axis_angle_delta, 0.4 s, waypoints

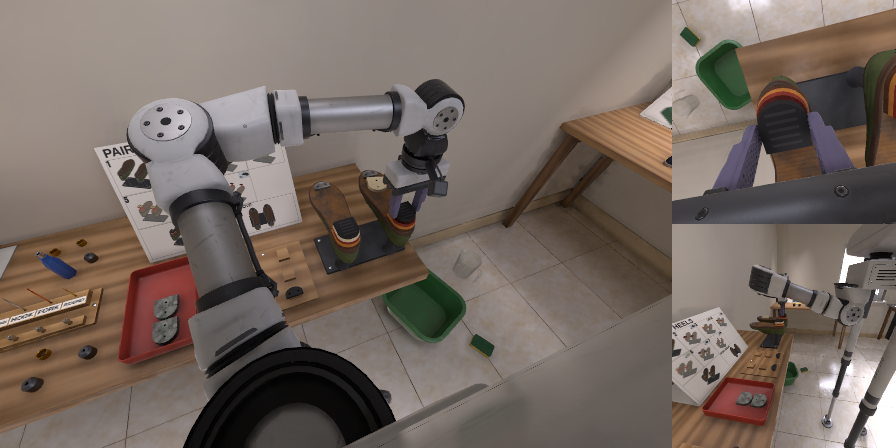R 561 -308 191, 0 1 -100, 0 100 1, 46. Base. Camera 242 -27 608, 60 -23 -76, -35 -94 0

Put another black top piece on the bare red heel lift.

position: 0.0 0.0 0.0; rotation: -0.22 0.79 -0.57 0.1; gripper: 6.4
base: 0.0 0.0 0.0
